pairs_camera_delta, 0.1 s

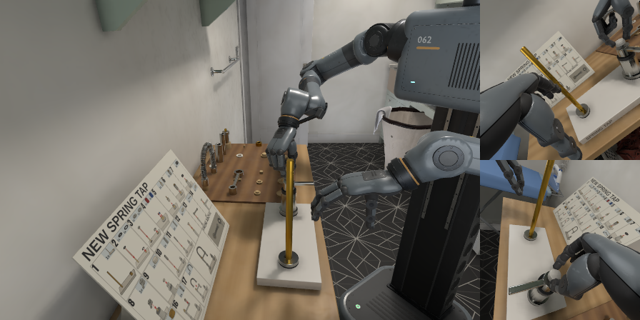R 140 39 852, 20 94 29, -71 34 -61, 8, tips 17 30 124, 25 64 125, 6 44 66, -13 42 59. L 223 120 622, -20 86 47, 95 28 -11, 96, tips 17 13 122, 29 -106 123, 6 -107 125, -18 -107 121. Base. Camera 570, -6 -90 -42

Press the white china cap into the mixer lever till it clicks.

R: position x=+1 y=-2 z=+1 grip=-7 thumb thumb_x=+2 thumb_y=+6 thumb_z=-1 index index_x=-1 index_y=-6 index_z=-2 middle middle_x=+0 middle_y=+0 middle_z=+0 ring ring_x=+0 ring_y=+0 ring_z=+0 | L: position x=+0 y=+0 z=+0 | base forward=+0 left=+0 turn_left=+0.0
